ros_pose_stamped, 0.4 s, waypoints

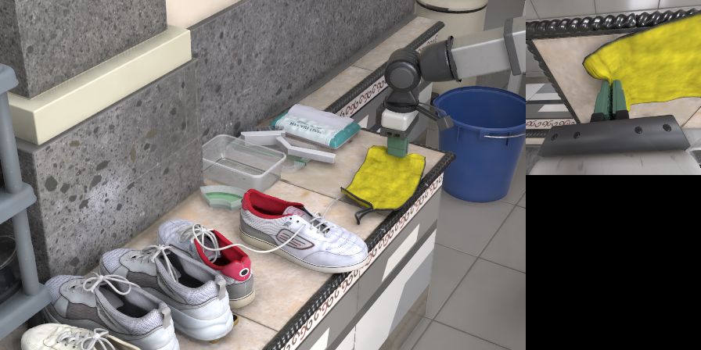R 139 -649 489, -2 0 -100, 99 12 -2, 4. Camera 1646 -22 1394, -72 -46 -52, -54 84 0
pose: {position: {x: 0.1392, y: -0.6491, z: 0.4894}, orientation: {x: -0.663, y: -0.749, z: 0.008, w: 0.009}}
gripper: {position: 0.0039}

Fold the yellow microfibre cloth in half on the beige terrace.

pose: {position: {x: 0.1898, y: -0.6421, z: 0.5361}, orientation: {x: -0.665, y: -0.747, z: 0.000, w: 0.001}}
